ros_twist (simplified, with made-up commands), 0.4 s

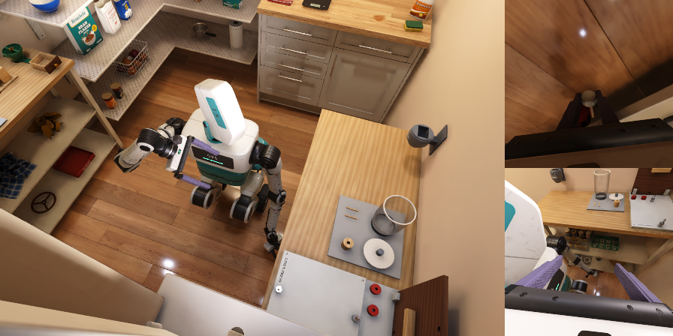R 290 77 1020, -22 70 -68, 98 14 -17, 128. L 245 414 33, 21 34 -92, -85 53 0, 36. Base. Camera 777 418 1982, -49 -17 -86, -34 94 0

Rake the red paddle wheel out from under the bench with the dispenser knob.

right_twist: {linear: {x: 0.000, y: 0.000, z: 0.000}, angular: {x: 0.00, y: 0.00, z: 0.00}}
right_gripper: {position: 0.128}
left_twist: {linear: {x: 0.061, y: -0.013, z: 0.004}, angular: {x: -0.04, y: 0.03, z: -0.36}}
left_gripper: {position: 0.026}
cmd_vel: {linear: {x: 0.000, y: 0.000}, angular: {z: 0.000}}
